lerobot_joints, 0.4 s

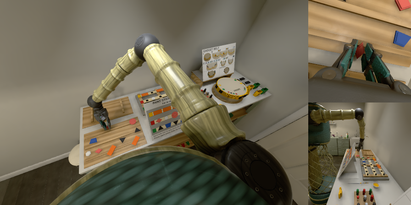R joints 101 5 45 90 -55 -51 70, 654 99 50, -26 2 -96, 13 99 -1, 22. Torso joints 825. Base. Head -27 50. Camera 120 -35 819, 58 -29 -76, -45 -89 0
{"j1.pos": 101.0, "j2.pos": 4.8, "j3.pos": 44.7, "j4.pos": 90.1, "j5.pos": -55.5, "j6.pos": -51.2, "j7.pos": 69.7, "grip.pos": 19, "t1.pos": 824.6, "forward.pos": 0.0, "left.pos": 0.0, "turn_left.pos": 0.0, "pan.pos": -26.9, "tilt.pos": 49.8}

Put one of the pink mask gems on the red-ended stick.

{"j1.pos": 105.2, "j2.pos": 11.5, "j3.pos": 44.8, "j4.pos": 95.0, "j5.pos": -61.6, "j6.pos": -55.2, "j7.pos": 53.0, "grip.pos": 17, "t1.pos": 824.8, "forward.pos": 0.0, "left.pos": 0.0, "turn_left.pos": 0.0, "pan.pos": -26.9, "tilt.pos": 49.8}
